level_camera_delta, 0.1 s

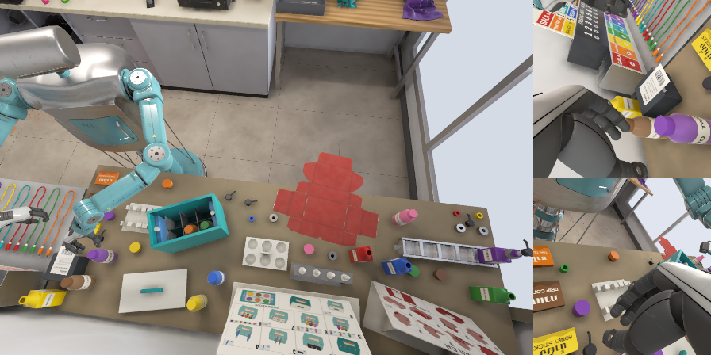R -898 943 212, 1 100 1, 89 -1 46, 16, tips 15 31 124, 21 62 125, 4 62 125. L -681 957 110, 5 91 -41, 98 4 21, 42, tips 15 -18 125, 21 -76 126, 4 -76 125. Base. Camera 1205, -1 93 38, 100 1 0

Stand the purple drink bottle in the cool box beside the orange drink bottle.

R500500500500500500501t500500499i500500500m500500500 L457524490491505499500t500501500i500500500m500500500 B500500500
